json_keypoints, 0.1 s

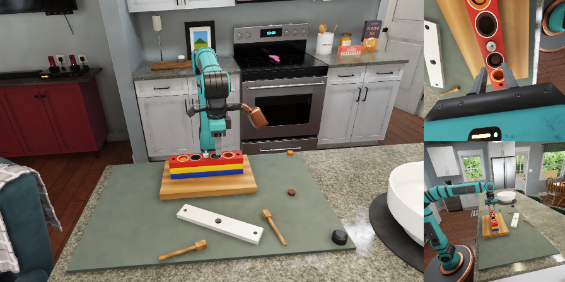R 565 184 138, 0 0 -100, -95 -30 0, 32. Base. Camera 1345 391 610, -84 -25 -48, -25 97 -5
{"arm": {"points": [564.8, 184.1, 258.3, 589.8, 192.1, 138.3, 539.8, 176.3, 138.3]}, "base": [0.0, 0.0, 0.000]}

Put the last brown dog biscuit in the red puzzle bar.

{"arm": {"points": [575.2, 242.7, 266.1, 600.1, 250.6, 146.1, 550.1, 234.8, 146.2]}, "base": [-0.1, -0.1, 0.000]}
